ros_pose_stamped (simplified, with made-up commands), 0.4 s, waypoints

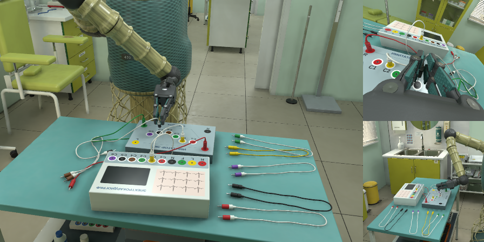R 529 258 117, 94 10 -33, 11 -99 0, 12. Camera 1505 591 664, -85 -22 -48, -26 97 2
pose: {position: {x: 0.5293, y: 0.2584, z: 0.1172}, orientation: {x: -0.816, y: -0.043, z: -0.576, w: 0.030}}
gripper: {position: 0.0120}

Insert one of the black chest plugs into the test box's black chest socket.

pose: {position: {x: 0.5277, y: 0.2561, z: 0.1118}, orientation: {x: -0.816, y: -0.043, z: -0.576, w: 0.030}}
gripper: {position: 0.0001}
